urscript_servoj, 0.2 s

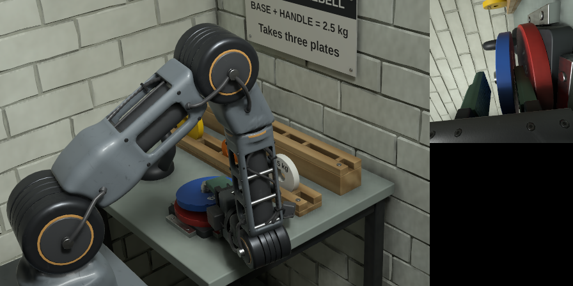R joints 9 51 125 93 89 93, 420 134 61, 21 98 -1, 1 -2 -100, 35. Torso joints 458. Base. Camera -206 -832 759, 48 75 -46, 81 -58 -8
servoj([0.1558, 0.8836, 2.1859, 1.6233, 1.5549, 1.6259])
rq_move(160)
set_torso([0.458])
set_base([0.000, 0.000, 0.0000])

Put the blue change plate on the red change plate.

servoj([0.2014, 0.8847, 2.1875, 1.5774, 1.5676, 1.6246])
rq_move(163)
set_base([0.000, 0.000, 0.0016])
